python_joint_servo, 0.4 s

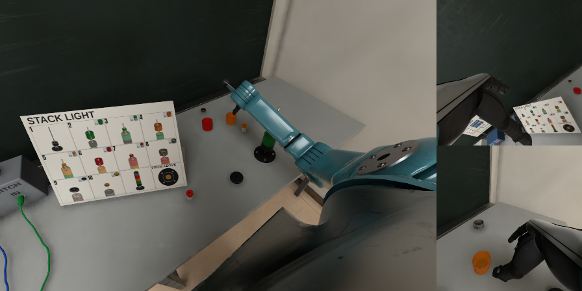R joints 26 36 -6 95 -3 -89 104, 545 -505 119, 50 -2 -87, -4 -100 0, 42, tips 15 7 125, 16 86 126, 6 43 74. L joints 157 -23 -65 17 77 -111 41, 398 -67 701, 12 0 -99, -99 0 -12, 96, tips 15 12 123, 21 -106 124, 4 -106 125. Torso joints 327. Base. Camera 123 -48 580, 52 -41 -75, -61 -79 0
right.servo_j([0.460, 0.631, -0.103, 1.654, -0.051, -1.547, 1.809])
right.gripper.move(0.042)
right.move_thumb(0.015, 0.007, 0.125)
right.move_index(0.016, 0.086, 0.126)
right.move_middle(0.006, 0.043, 0.074)
left.servo_j([2.748, -0.400, -1.131, 0.295, 1.347, -1.930, 0.717])
left.gripper.move(0.096)
left.move_thumb(0.015, 0.012, 0.123)
left.move_index(0.021, -0.106, 0.124)
left.move_middle(0.004, -0.106, 0.125)
torso.move(0.327)
base.move(0.000, 0.000, 0.000)

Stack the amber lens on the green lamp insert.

right.servo_j([0.512, 0.559, -0.156, 1.500, -0.139, -1.487, 1.885])
left.servo_j([2.750, -0.401, -1.133, 0.294, 1.350, -1.929, 0.717])
